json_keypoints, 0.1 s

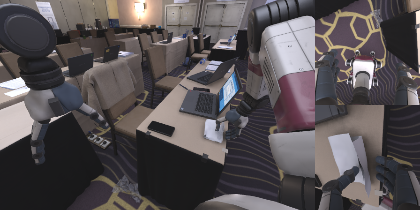R 399 -622 28, 26 13 -96, -85 -44 -29, 37, tips 0 -28 145, 23 27 147, 0 27 147, -23 27 147. L 531 -22 269, 0 0 -100, 0 -100 0, 126, tips 0 76 145, 23 -74 147, 0 -74 147, -23 -74 147. Camera 219 -53 519, 67 -50 -55, -60 -80 0
{"right": {"points": [368.5, -638.1, 142.6, 423.6, -609.9, 35.8, 374.6, -635.0, 19.4], "thumb": [0.0, -28.3, 145.0], "index": [23.0, 26.8, 146.6], "middle": [0.0, 26.8, 146.6], "ring": [-23.0, 26.8, 146.6]}, "left": {"points": [530.7, -21.8, 389.4, 530.8, -94.9, 269.5, 530.7, 51.2, 269.4], "thumb": [0.0, 75.7, 144.9], "index": [23.0, -74.1, 146.5], "middle": [0.0, -74.1, 146.5], "ring": [-23.0, -74.1, 146.5]}}

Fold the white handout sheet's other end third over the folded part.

{"right": {"points": [367.3, -639.0, 143.7, 428.7, -607.4, 40.3, 373.6, -635.7, 19.5], "thumb": [0.0, -33.5, 145.0], "index": [23.0, 31.7, 146.6], "middle": [0.0, 31.3, 146.6], "ring": [-23.0, 31.3, 146.5]}}
